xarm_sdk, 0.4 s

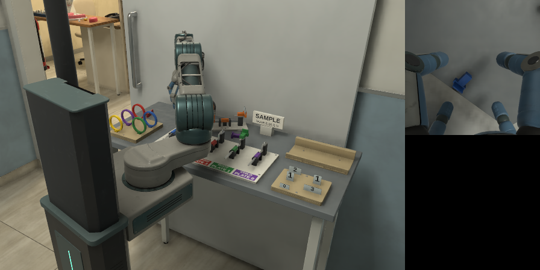R 583 350 62, 0 0 -100, -13 99 0, 103, tips 0 -61 158, 61 0 157, 0 61 158, -61 0 158. Base. Camera -541 -725 682, 68 58 -45, 65 -76 1
arm.set_servo_cartesian([582.8, 349.8, 62.1, 179.9, -0.1, -172.5])
arm.set_gripper_position(544)
arm.move_thumb(0.0, -60.8, 157.6)
arm.move_index(60.8, 0.0, 157.5)
arm.move_middle(0.0, 60.9, 157.6)
arm.move_ring(-60.8, 0.0, 157.7)
base.move(0.0, 0.0, 0.0)

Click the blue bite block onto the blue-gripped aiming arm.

arm.set_servo_cartesian([582.8, 348.3, 24.7, 180.0, -0.2, -171.1])
arm.set_gripper_position(546)
arm.move_thumb(0.0, -60.6, 157.1)
arm.move_index(61.1, 0.0, 157.5)
arm.move_middle(0.0, 61.5, 157.5)
base.move(0.1, 0.0, 0.0)
